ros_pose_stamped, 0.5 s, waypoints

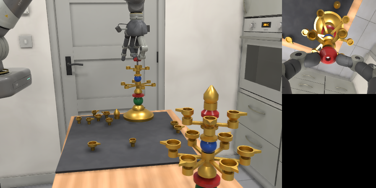R 654 146 292, 1 0 -100, -40 92 0, 27, tips 0 -28 158, 30 99 175, 0 23 160, -30 95 177. Base. Camera 616 -1077 438, 4 97 -25, 100 -5 -2
pose: {position: {x: 0.6541, y: 0.1459, z: 0.2923}, orientation: {x: -0.204, y: 0.979, z: -0.001, w: 0.003}}
gripper: {position: 0.0269}
thumb: {thumb_x: 0.0000, thumb_y: -0.0275, thumb_z: 0.1583}
index: {index_x: 0.0303, index_y: 0.0990, index_z: 0.1749}
middle: {middle_x: 0.0000, middle_y: 0.0227, middle_z: 0.1602}
ring: {ring_x: -0.0303, ring_y: 0.0948, ring_z: 0.1765}
base: {forward: 0.0000, left: 0.0000, turn_left: 0.000}

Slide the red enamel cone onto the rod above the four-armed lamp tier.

pose: {position: {x: 0.6544, y: 0.1462, z: 0.2739}, orientation: {x: -0.204, y: 0.979, z: -0.001, w: 0.003}}
gripper: {position: 0.0120}
thumb: {thumb_x: 0.0000, thumb_y: -0.0194, thumb_z: 0.1546}
index: {index_x: 0.0303, index_y: 0.0986, index_z: 0.1751}
middle: {middle_x: 0.0000, middle_y: 0.0112, middle_z: 0.1546}
ring: {ring_x: -0.0303, ring_y: 0.0946, ring_z: 0.1766}
